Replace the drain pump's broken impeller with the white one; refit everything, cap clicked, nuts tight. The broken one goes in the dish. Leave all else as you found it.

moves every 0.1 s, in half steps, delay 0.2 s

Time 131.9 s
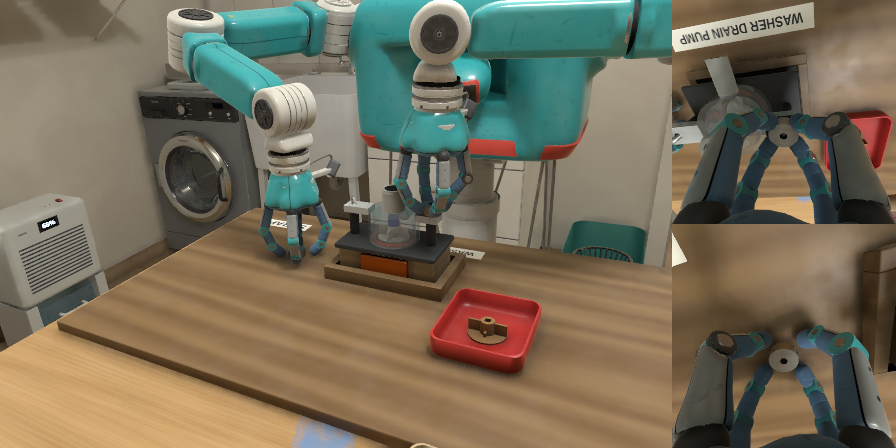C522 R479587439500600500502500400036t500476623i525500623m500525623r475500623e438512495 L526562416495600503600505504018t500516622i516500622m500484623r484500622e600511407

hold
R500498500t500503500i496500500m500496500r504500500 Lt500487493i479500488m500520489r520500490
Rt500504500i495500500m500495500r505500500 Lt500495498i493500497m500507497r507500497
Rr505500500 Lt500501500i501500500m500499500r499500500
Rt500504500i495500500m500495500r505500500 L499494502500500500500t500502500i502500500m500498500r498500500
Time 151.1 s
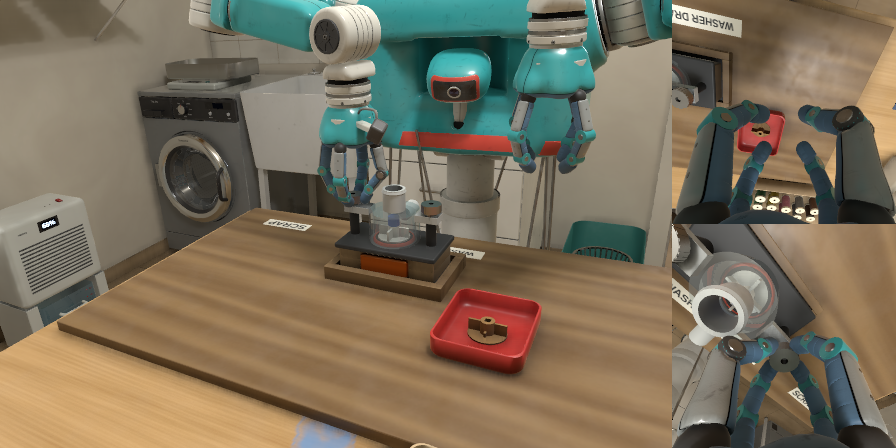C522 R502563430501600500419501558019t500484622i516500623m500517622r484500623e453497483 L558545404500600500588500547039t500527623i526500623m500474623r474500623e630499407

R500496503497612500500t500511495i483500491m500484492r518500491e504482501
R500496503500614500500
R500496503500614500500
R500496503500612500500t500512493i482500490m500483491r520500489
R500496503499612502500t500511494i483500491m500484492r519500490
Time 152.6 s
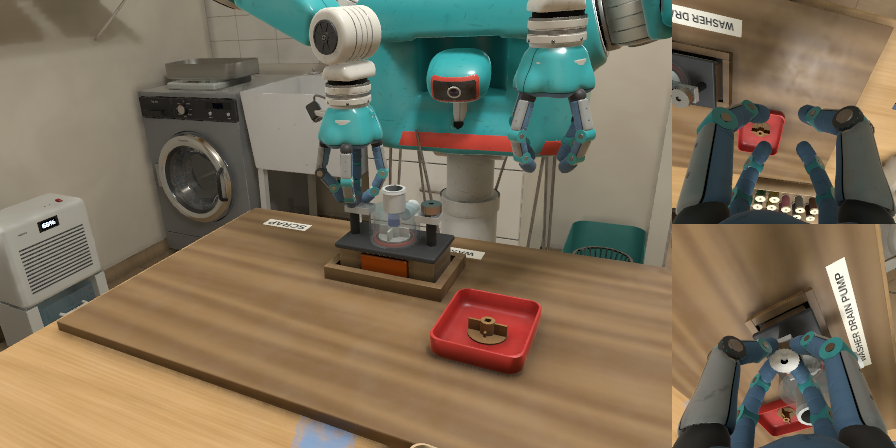C522 R502564430500600500598500481019t500484622i516500623m500517622r484500623e458487483 L558545404500600500588500547039t500527623i526500623m500474623r474500623e630499407

R502496501500496500500t500503499i495500498m500496498r505500498
R502492501500476500500t500499500i501500500m500501500r499500500
R500488503500448500500t500498500i502500500m500502500r498500500
R500482503500418500500t500497500i503500500m500503500r497500500
R502482501500394500500t500496500i503500500m500503500r497500500
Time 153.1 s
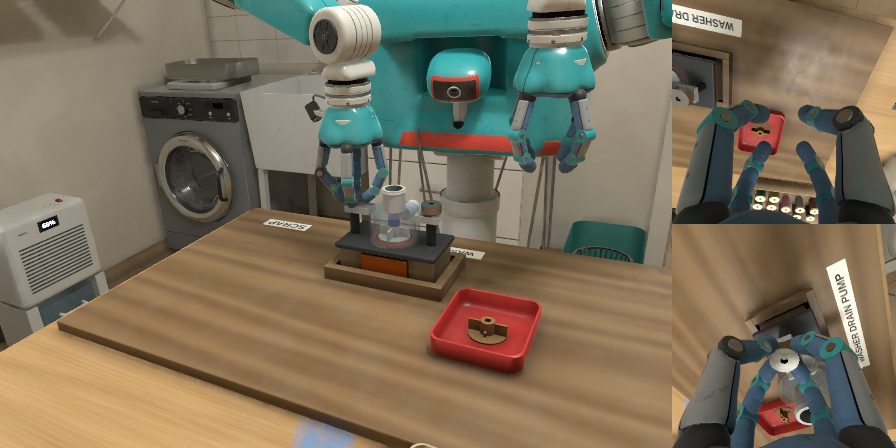C522 R502563430500600500600500493022t500483623i518500623m500518623r482500624e457487483 L558545404500600500588500547039t500527623i526500623m500474623r474500623e630499407

R502490501500384503500t500498500
R500494500502380501500t500498500i503500500m500502500r497500500
R500496503500382500500
R500498503500382500500t500498500m500501500e494510501
R502498501500380500500
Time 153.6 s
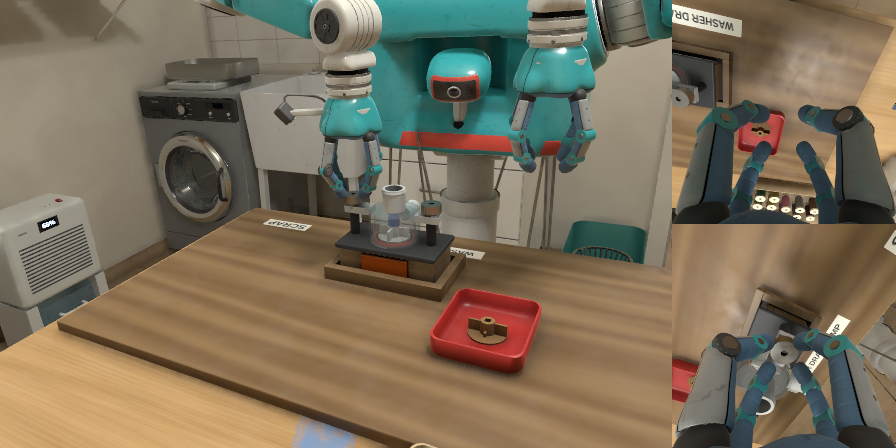C522 R502560430500600500567500574029t500479623i521500623m500521623r479500624e456490484 L558545404500600500588500547039t500527623i526500623m500474623r474500623e630499407

R502498501502380501500m500501500
R500498503502380501500
R499496502500382500500
R500498503500382500500
R500498503502382501500
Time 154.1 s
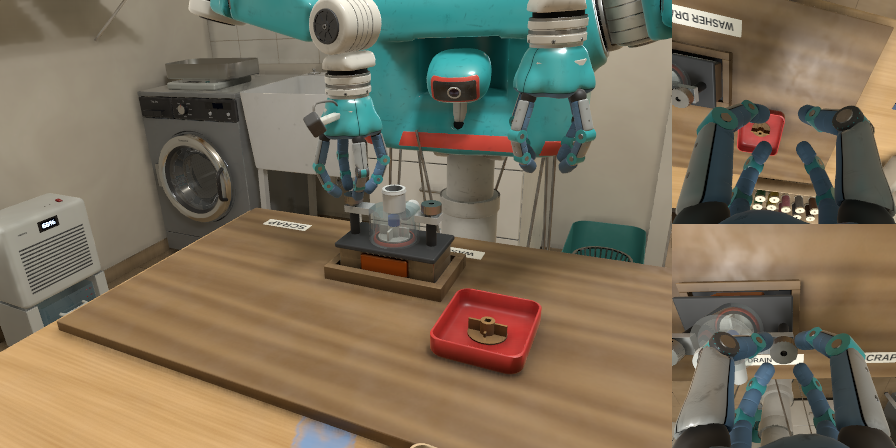C522 R502561430500600500453500588032t500477623i522500623m500522623r478500624e454494484 L558545404500600500588500547039t500527623i526500623m500474623r474500623e630499407

R502496501502382501500
R502498501502382501500
R502504501500380500500
R502510501501384498500
R500512503502406501500
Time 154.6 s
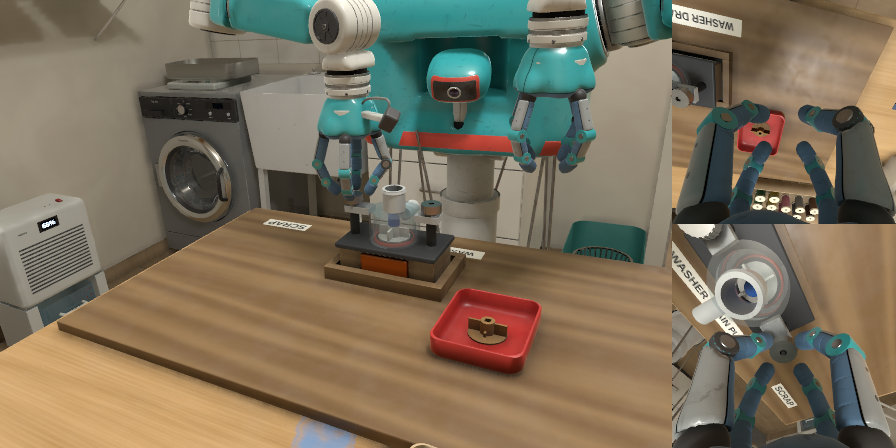C522 R502561430500600500400500496032t500477623i522500623m500523623r478500624e453499483 L558545404500600500588500547039t500527623i526500623m500474623r474500623e630499407

R500508500500432500500
R502502501500462500500
hold
R500498503
hold
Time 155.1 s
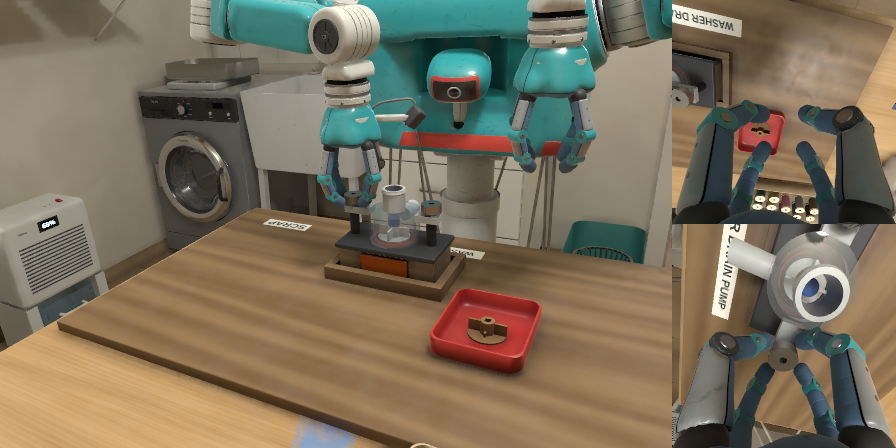C522 R502563430500600500422500437032t500477623i522500623m500523623r478500624e452501483 L558545404500600500588500547039t500527623i526500623m500474623r474500623e630499407

hold
hold
R502496501t500504500i495500500m500496500r506500499
R502494501
R502494501500502500500t500504500i495500500m500496500r506500500e503490500
R502496501t500504500i495500500m500496500r505500500
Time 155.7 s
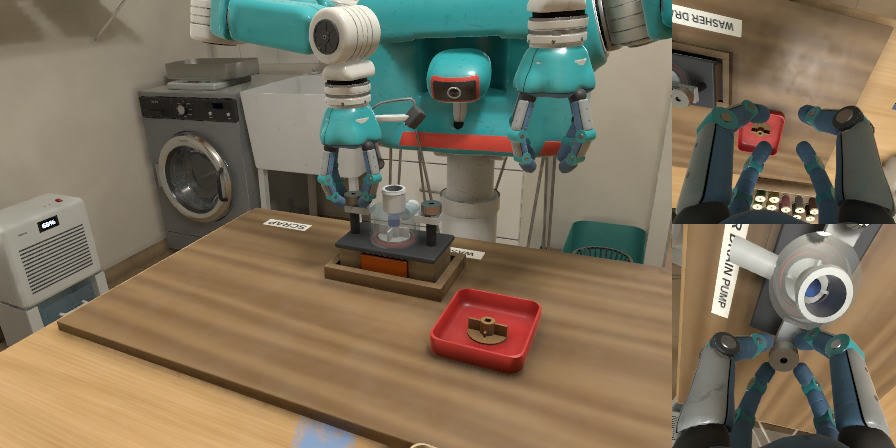C522 R502563430500600500422500437027t500480623i520500623m500520623r481500623e452501483 L558545404500600500588500547039t500527623i526500623m500474623r474500623e630499407

Rt500504500i495500500m500496500r499500500
R502498501500504500500t500501500i499500499m500496500r499500499
R502498501500526500500t500503498i494500497m500496498r507500497
R502498501500552500500t500510495i484500492m500486493r519500492
R502498501500582500500t500515492i478500488m500480488r524500488
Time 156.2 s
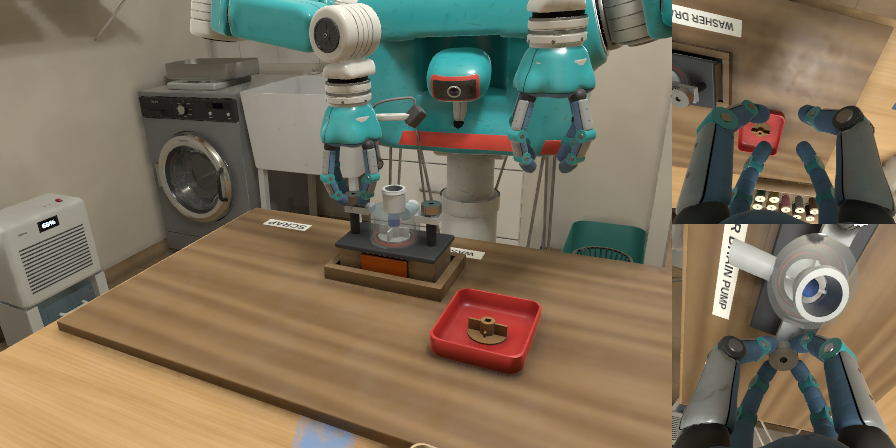C522 R502563430500600500420500441022t500482623i517500624m500517624r481500623e453500483 L558545404500600500588500547039t500527623i526500623m500474623r474500623e630499407

R502496501497606500500
R502496501497616500500
R502496501498618499500
R502496501498620499500
R502496501499620502500
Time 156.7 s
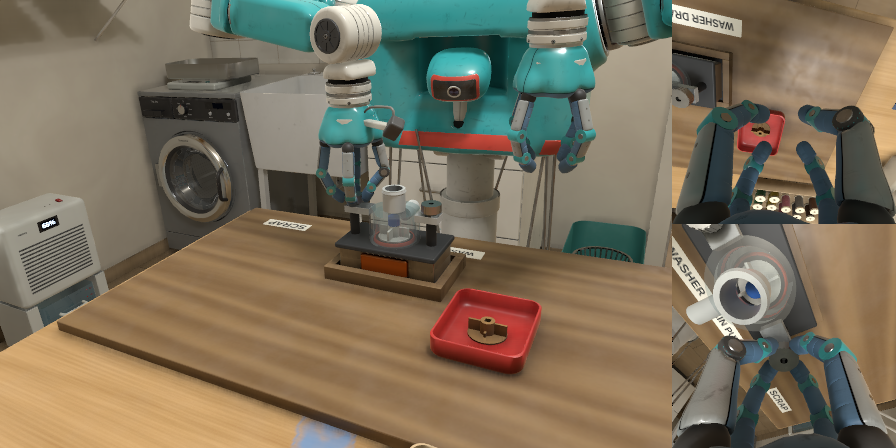C522 R502563430500600500403500524019t500484622i516500623m500516622r484500623e453499483 L558545404500600500588500547039t500527623i526500623m500474623r474500623e630499407

R502496501499618502500e504484501
R502496501498620499500
R502496501498620499500t500514493i478500487m500479488r523500487
R502496501498618499500t500515492i477500486m500478487r524500486
R502496501499618502500e507480500
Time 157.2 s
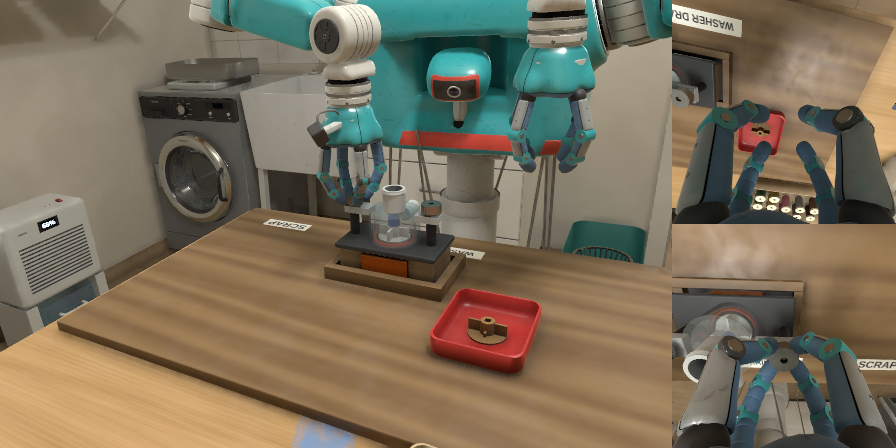C522 R502563430500600500479500598019t500484622i516500623m500516622r484500623e454496483 L558545404500600500588500547039t500527623i526500623m500474623r474500623e630499407

R502496501499618502500t500516491i474500484m500476485r526500484
R502496501500620500500t500517490i473500483m500475484r528500482
R502496501498620499500t500518489i472500482m500474483
R502496501497618500500
R502496501499614502500
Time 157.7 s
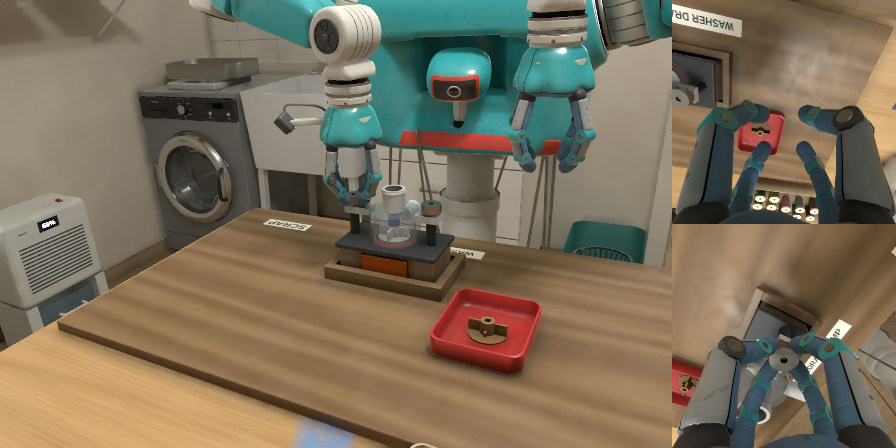C522 R502563430500600500585500552018t500484622i516500623m500516622r484500623e456491483 L558545404500600500588500547039t500527623i526500623m500474623r474500623e630499407

R502496501500594500500
R502496501498568499500e507484500
R502496501500538500500
hold
hold
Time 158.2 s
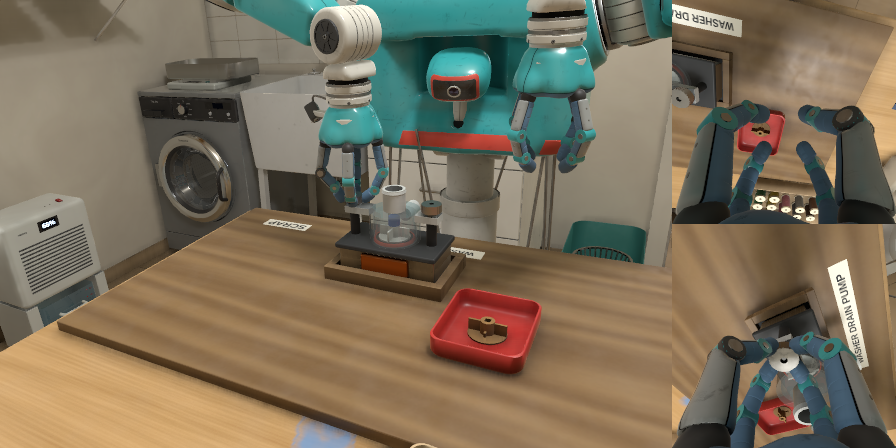C522 R502563430500600500598500481018t500484622i516500623m500516622r484500623e457487483 L558545404500600500588500547039t500527623i526500623m500474623r474500623e630499407

Rt500514492i478500487m500480488r522500487
Rt500505498i492500497m500493497r508500497
Rt500499500i501500500m500501500r499500500
R500494503t500498500i502500500m500502500r498500500
R500480503t500497500i503500500m500503500r497500500
R500464503t500496499i504500499m500504499r497500499
R495454506500498500500t500492500i508500499m500508500r491500499
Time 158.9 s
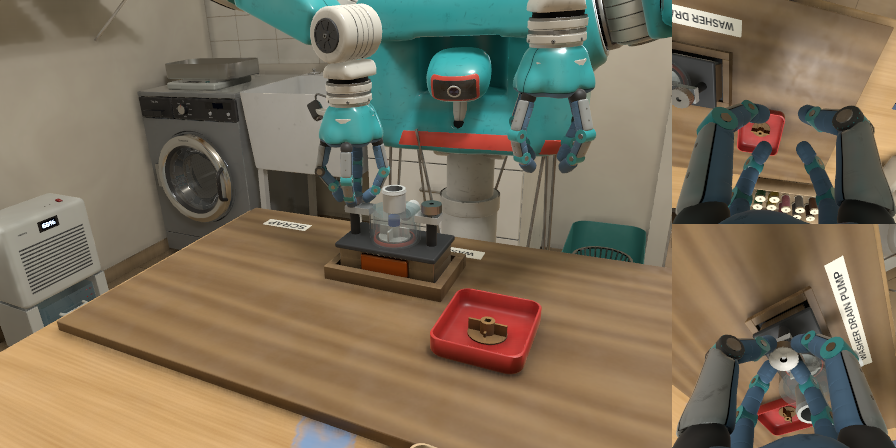C522 R502563430500600500598500481023t500482623i518500623m500518623r481500624e457487483 L558545404500600500588500547039t500527623i526500623m500474623r474500623e630499407

R488452513500492500500i507500500r492500500
R469460525500484500500r494500500
R454470538500474500500
R440476550500466500500
R430478557500460500500i501500500
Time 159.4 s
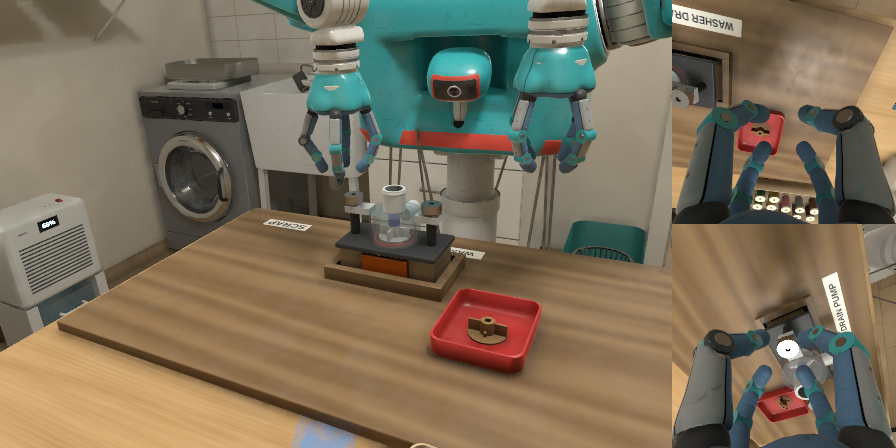C522 R496552435500600500600500492039t500473623i526500623m500526623r474500623e451481490 L558545404500600500588500547039t500527623i526500623m500474623r474500623e630499407

R429478559500460500500
R435480554502464501500
R452484541502472501500
R471490526500482500500
R485494514500490500500
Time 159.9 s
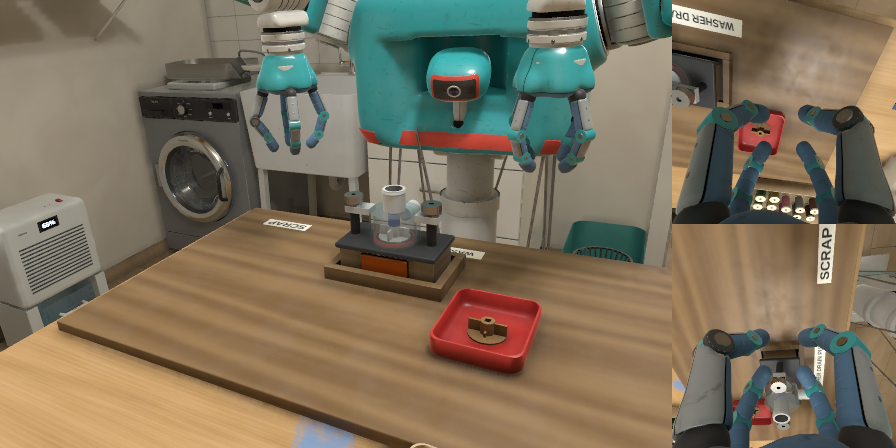C522 R478547449500600500597500526040t500473623i526500623m500526623r473500623e437479507 L558545405500600500588500547039t500527623i526500623m500474623r474500623e630499407

hold
hold
hold
hold
hold
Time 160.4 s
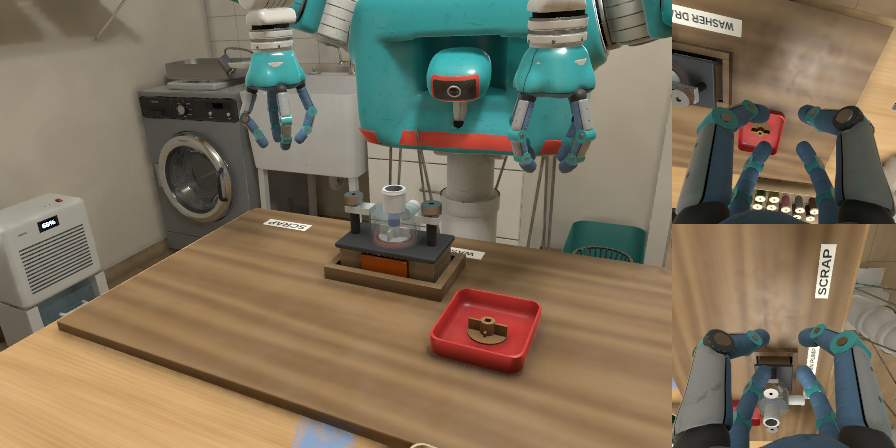C522 R476546450500600500595500530040t500473623i527500623m500526623r473500623e435479509 L558545404500600500588500547039t500527623i526500623m500474623r474500623e630499407

hold
hold
hold
hold
hold
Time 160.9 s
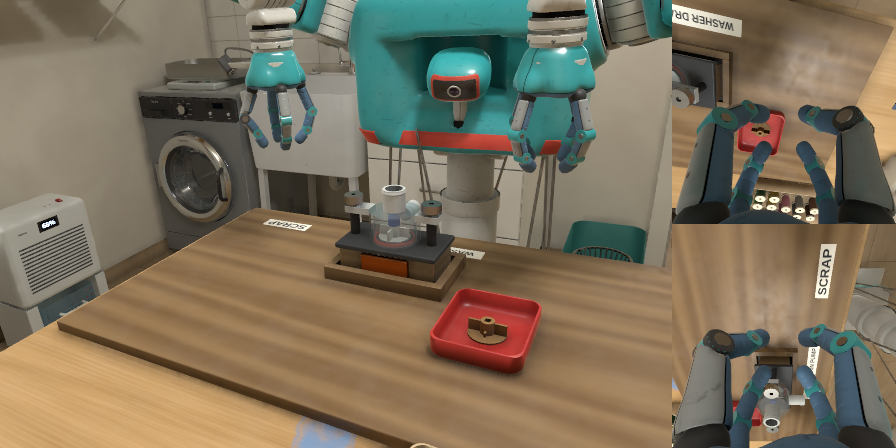C522 R476546450500600500595500530040t500473623i527500623m500526623r473500623e435479509 L558545404500600500588500547039t500527623i526500623m500474623r474500623e630499407

hold
